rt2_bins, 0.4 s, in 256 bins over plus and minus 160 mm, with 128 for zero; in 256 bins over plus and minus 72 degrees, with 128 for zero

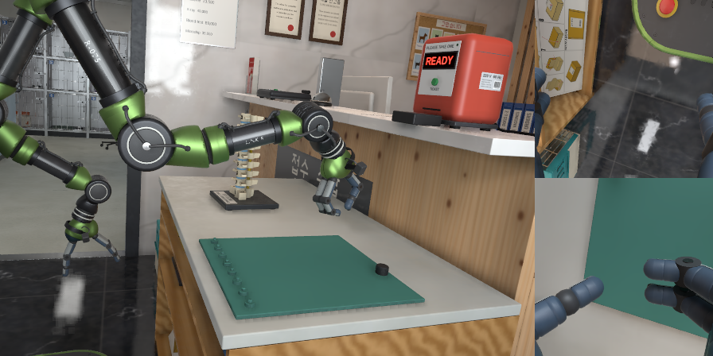R 708 -255 849, 18 -7 -98, -95 -29 -16, 31, tips 0 -25 129, 12 24 131, -12 24 131. L 165 226 548, 24 2 -97, -97 -7 -24, 126, tips 0 75 145, 12 -74 147, -12 -74 147. Base. Camera 172 -1076 1118, 38 90 -21, 93 -36 9

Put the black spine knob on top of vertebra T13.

0 152 65 101 134 134 114 192 128 128 128 128 128 128 128 128 128 128 128 128 128 128 128 0 128 128 128 128 128 128 128 128 128 128 128 128
